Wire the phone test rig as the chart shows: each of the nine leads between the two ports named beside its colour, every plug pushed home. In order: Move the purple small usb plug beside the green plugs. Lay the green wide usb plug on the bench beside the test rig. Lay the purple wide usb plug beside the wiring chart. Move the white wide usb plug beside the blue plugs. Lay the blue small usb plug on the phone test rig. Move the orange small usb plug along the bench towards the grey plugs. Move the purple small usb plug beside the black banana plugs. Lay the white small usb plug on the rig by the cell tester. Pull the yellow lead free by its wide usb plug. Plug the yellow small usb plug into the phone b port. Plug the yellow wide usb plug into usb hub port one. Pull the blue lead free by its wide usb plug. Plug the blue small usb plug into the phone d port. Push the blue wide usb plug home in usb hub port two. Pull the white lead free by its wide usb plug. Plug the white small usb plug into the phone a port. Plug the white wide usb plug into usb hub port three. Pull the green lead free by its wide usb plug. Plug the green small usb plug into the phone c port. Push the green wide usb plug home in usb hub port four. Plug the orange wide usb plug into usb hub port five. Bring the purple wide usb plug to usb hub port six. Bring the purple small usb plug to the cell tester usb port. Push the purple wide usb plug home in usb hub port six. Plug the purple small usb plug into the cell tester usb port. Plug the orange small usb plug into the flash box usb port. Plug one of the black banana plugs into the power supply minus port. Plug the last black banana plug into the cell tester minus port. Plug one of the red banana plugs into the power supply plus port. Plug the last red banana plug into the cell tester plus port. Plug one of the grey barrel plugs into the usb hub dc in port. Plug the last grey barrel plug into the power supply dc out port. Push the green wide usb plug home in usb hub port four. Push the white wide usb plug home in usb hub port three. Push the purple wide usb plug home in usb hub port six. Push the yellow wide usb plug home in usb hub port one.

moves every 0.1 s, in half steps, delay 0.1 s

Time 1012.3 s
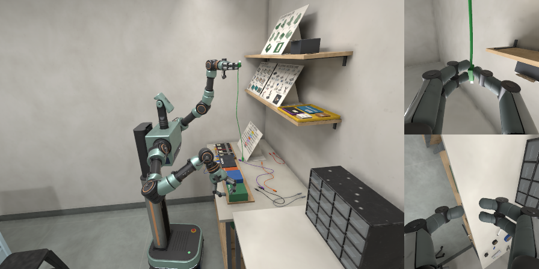C521 R519668470542590486590456491021t500480630i512519631m488518630e426654469 L550520572559503420581500559003t500510645i512490646m488490647e494592637

B500500501
hold
B499501502
B499501502
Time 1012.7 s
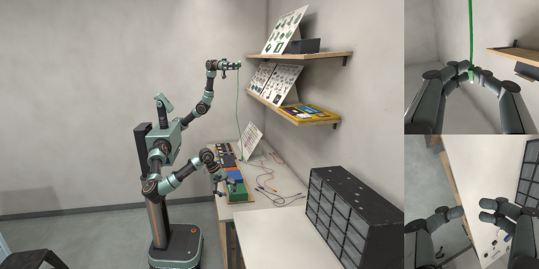C521 R519668470542590486590456492021t500480630i512519631m488518630e426654469 L550520572559503420580500560003t500510645i512490646m488490647e493592638

B499502503
B499502504
B499502505
B499502505
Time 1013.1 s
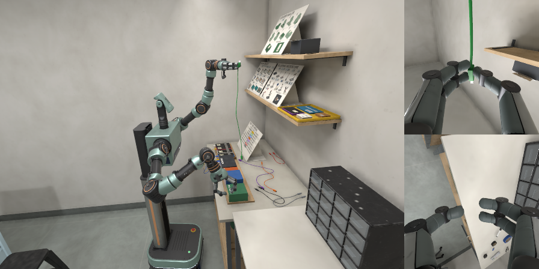C521 R520668472542590486590456492021t500480630i512519631m488518630e427654470 L550520574560503420580500560003t500510645i512490646m488490647e493592639

B499502505
B499503505
B498503506
B498504507
